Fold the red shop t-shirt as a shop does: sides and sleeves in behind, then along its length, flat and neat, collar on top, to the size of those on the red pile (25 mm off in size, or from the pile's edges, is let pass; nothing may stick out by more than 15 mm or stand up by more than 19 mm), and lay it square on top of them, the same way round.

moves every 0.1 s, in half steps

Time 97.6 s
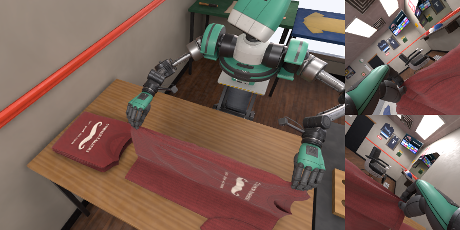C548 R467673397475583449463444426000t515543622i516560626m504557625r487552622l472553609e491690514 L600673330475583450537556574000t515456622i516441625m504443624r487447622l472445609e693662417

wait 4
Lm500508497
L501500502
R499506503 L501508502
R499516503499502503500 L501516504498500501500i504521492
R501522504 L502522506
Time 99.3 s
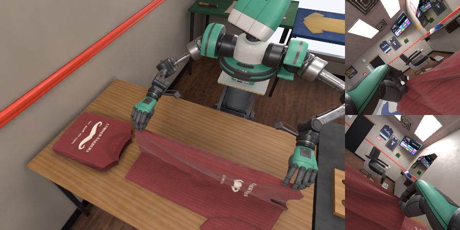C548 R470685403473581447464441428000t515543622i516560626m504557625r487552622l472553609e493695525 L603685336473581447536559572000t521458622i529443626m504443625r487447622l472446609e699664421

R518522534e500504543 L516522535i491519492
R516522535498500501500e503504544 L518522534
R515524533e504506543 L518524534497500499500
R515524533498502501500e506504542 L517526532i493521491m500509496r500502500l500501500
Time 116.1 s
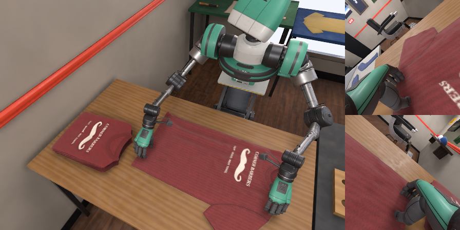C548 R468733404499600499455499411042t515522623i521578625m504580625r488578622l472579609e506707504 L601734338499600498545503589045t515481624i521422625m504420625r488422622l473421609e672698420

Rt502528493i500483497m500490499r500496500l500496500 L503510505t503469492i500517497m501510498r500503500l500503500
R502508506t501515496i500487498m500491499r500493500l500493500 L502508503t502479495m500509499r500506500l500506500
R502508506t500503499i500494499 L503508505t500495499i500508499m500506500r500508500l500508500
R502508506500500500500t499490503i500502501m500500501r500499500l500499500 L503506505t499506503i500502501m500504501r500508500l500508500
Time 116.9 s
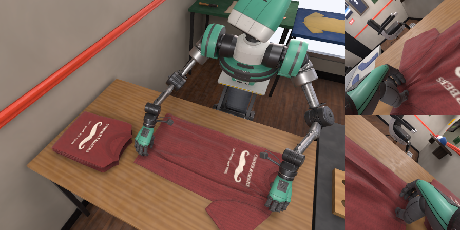C548 R469733406499600498455498411032t515525624i521571625m504572625r488573622l472574609e507708506 L602734339498600497545503589024t516470623i521432625m504430625r488430621l472428609e674698421

R502512506t500498500m500501500r500496500l500496500 L503510505t499509502i500497501m500500501r500499500l500499500
R502512506t500506499i500497499m500499499r500495500l500495500 L503512505t499508502i500498501
R502512506t501514497i500492498m500496499 L503512505t500503501m500500501r500503500l500503500
R502510506t502524493i500487497m500493498 L503512508t500495500i500502500m500501500r500505500l500505500
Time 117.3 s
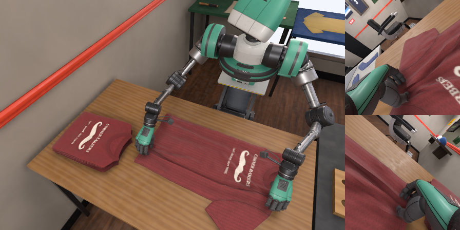C548 R470733407499600498455498411021t516533622i521567624m504570624r488568622l472569609e507708507 L602734340498600497545503589028t515472624i521430626m504429626r488431621l472429609e674698421

R503510505t503530488i500484496m500491498 L503512508t501486496i500508498m500504498l500505500
R503508505i500487496m500493498r500498500l500498500 L504510507t502477492i499514496m500507497r500503500
Rt501514494i499489497m500494499r500496500l500496500 L503510505t504472488i499517495m500509497r500502500l500502500
R502508503t501512495i499489497r500496500l500495500 L503506505r500502500l500502500
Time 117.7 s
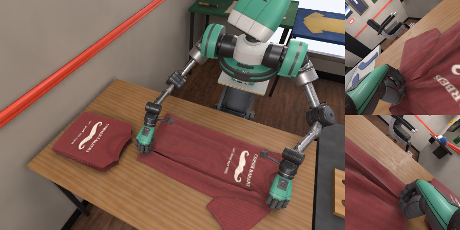C548 R470734408499600498455498411000t517547618i521562623m504562623r488564622l472566609e507709508 L602735341498600497545503589003t517455619i520438623m504437623r488435621l472433609e676699422

R502508506t501514494i499487496m500495499r500496500 L503506505t502483492i500513496m500506499r500503500l500503500
R503510508t501512495i500487497r500497500l500497500 L503508505t502483492i500514496
Rt502515493i500485496m500495499r500497500l500497500 L503508505t502482491i500515495m500506499r500503500l500503500
R502510506t502514493m501495499 L503510505t502481491i499516495m500507499r500503500l500503500
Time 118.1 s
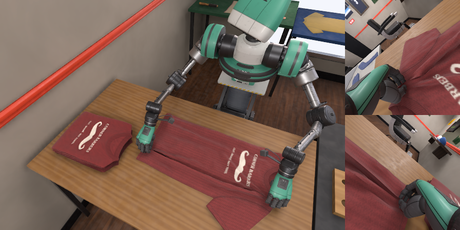C548 R470733409499600498455498411000t517547619i521562624m504561623r488560622l472562609e507709509 L603734342498600497545503589002t517454620i521437624m504438624r488439621l472437609e676699422

R502512506t502518490i499483494m501493498r500498500l501498500 L503510505t502480490i499517494m501507498r500503500
R503510508r500498500 L503510505i499518494l500502500
Rt502519490i499482494l500498500 L503510505t502479489i499519494m501508497r500502500l500502500
Rt502520490m500493498
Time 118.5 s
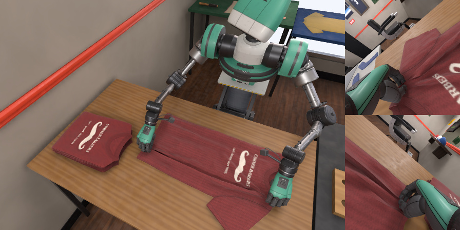C548 R471733409499600498455498411000t517547620i520562625m505560624r488558622l472560609e507709510 L603734342498600497545504589001t517454620i520437625m505439624r488441622l472440609e677699422

Rt502520489i500481493r500499500 Lr500502500
Rt502521489r500498500l500499500 Lt502478488i500520493m500508497l500501500
Ri499480493m500492497l500499500
Lr500501500
Rt502522488r500499500l500499500 L501510502m500508497l500501500
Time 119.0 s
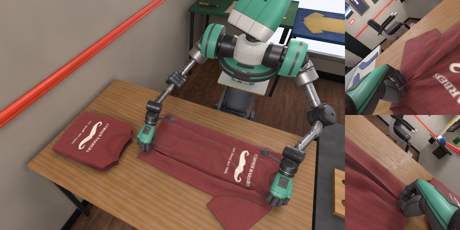C548 R471733409499600498455498411000t517547620i520562625m504559624r488556622l472558609e507709510 L603734342498600497545504589001t518454621i522438625m504440624r487443622l472441609e677699422

Ri500479492m500492497r500499500l500498500 Lt502477487r500501500
hold
Rt503523487r500499500 Li498520492m500509497r500501500
Rm501492496r500499500
Rr500499500
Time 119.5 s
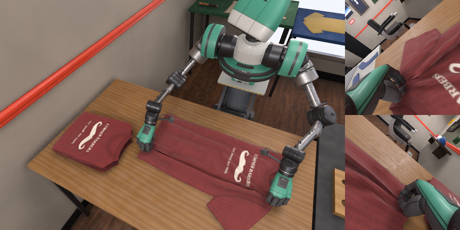C548 R471733410499600498455498411000t518547621i523561625m503558624r488555622l472557609e506709510 L603734343498600497545503589000t517455621i520438625m504440624r487444622l472442609e677699422

Lt502476487r500501500l500501500
R503508501 L503506501
R502500503506500498500 L504500502505498497500
R503492505 L505490504i500521492
R502484506504500499500 L505482504505500497500t503476487
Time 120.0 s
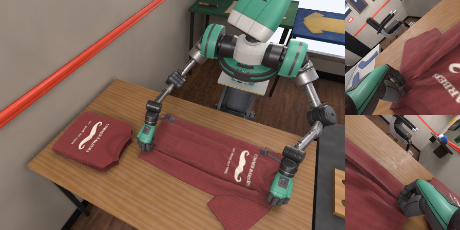C548 R471733410500600500455500411000t518547620i523561626m504558624r488554622l472557609e506709509 L603734343499600499544501590000t517454621i520438625m504440625r487444622l472443609e677698422

R504476509502500499500 L507474507
R505472511 L507472510m501509496r500501500
R507474514502500499500t501523487 L509472513
R508474516 L510474515
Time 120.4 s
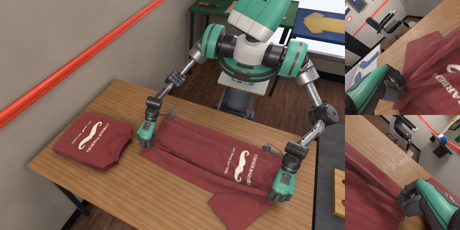C548 R472728412500600501455501411000t518547620i523561626m504558624r488554622l472557609e505708510 L605728345500600500545500589000t517455621i520438625m504440625r487445622l472443609e679697421

R509474521 L512476518
R510476522 L512476521
R510478522 L513478523
R510482522 L511482524
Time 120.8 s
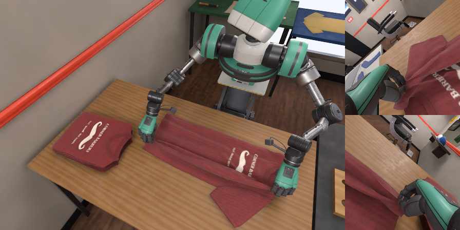C548 R474723417500600502455501411000t518547620i523561626m504557624r488554622l472557609e504708513 L607723349500600500545500589000t517455621i520438625m505440625r487445622l472443609e683695423

R509484521 L512484521
R509488521 L510488519
R507492514 L507490514
R504496507
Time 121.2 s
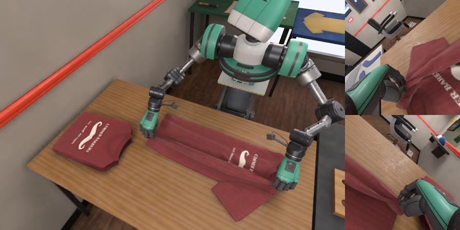C548 R476720421500600502455501411000t518547620i523561626m504557624r488554622l472557609e504709516 L609721353500600500545500589000t517455621i520438625m505440625r487445622l472443609e686694424

hold
hold
hold
hold
hold
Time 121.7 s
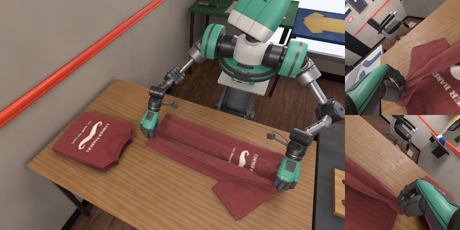C548 R476720421500600502455502411000t518547620i523561626m504557624r488554622l472557609e504709516 L609721353500600501545499589000t517455621i520438625m505440625r487445622l472443609e686694424

hold
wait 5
R499500503492500503500
R501500504487500506500
R502500506484500508500
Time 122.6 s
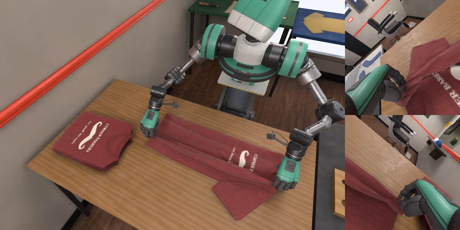C548 R476720421498600496455495411000t518547620i523561626m504557624r488554622l472557609e504710519 L609721353500600501545499589000t517455621i520438625m505440625r487445622l472443609e686694424

R502498506482502509500
R502500506479500509500
R502502506479500509500
R502504506481500510500
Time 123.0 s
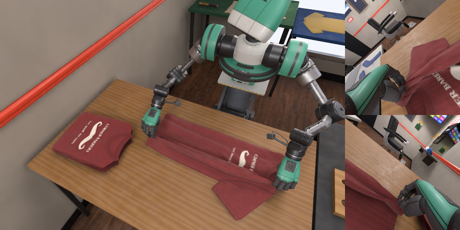C548 R476720422491598482456480413000t518548620i523561626m504557624r488554622l472557609e507713527 L609721353500600501545499589000t517455621i520438625m505440625r487445622l472443609e686694424

R502504506479500512500
R502504506479500512500
R502506506479500509500
R502508503479500509500
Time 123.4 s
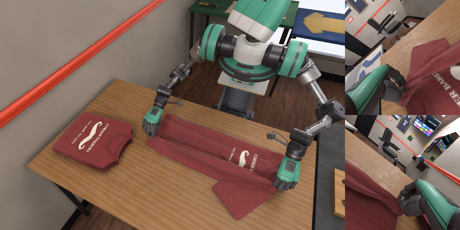C548 R476721422484593467458463417000t518548620i523562626m504558624r488554622l472557609e512717534 L609721353500600501545499589000t517455621i520438625m505440625r487445622l472443609e686694424

R501512502481500510500
R501528502481500510500
R500542500482500509500
R499544496489500505500
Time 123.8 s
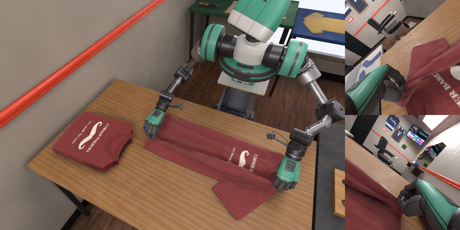C548 R476727421478587455461450423000t518548620i523562626m504558624r488554622l472557609e519720540 L609721353500600501545499589000t517455621i520438625m505440625r487445622l472443609e686694424

R497534488497500502500
R491520475508500497500
R486508464518500491500
R481502457526500485500
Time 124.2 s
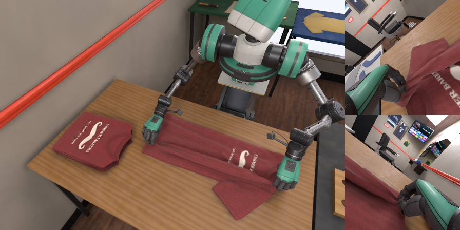C548 R474731416482591462459458419000t518548620i523562626m504558624r488554622l472557609e517720535 L609720353500600501545499589000t517455621i520438625m505440625r487445622l472443609e686694424

R481500457529500486500
R483500461526500488500
R487500466523500487500
R488500472521500488500
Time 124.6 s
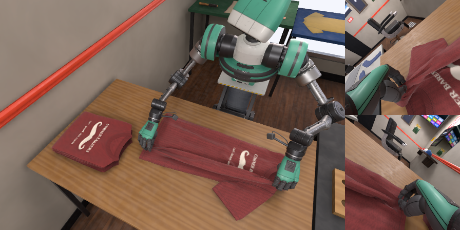C548 R471732409491597480456478413000t518548620i523562626m504557624r488554622l472557609e510715519 L609721353500600501545499589000t517455621i520438625m505440625r487445622l472443609e686694424

R490498473519500492500
R491500475517500493500
R492500477516500492500
R492498481513500491500t502523487
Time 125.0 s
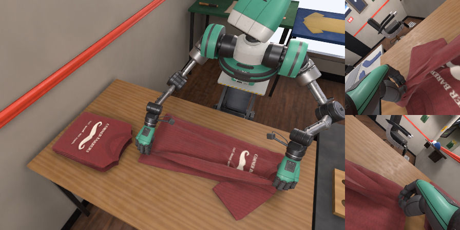C548 R469732404497600492455492411000t518548620i523561626m504557624r488554622l472557609e508710508 L609721353500600501545499589000t517455621i520438625m505440625r487445622l472443609e686694424

R495498484511500495500
R497498492506500498500m501492497r500499500l500499500
Ri497479491
hold
hold
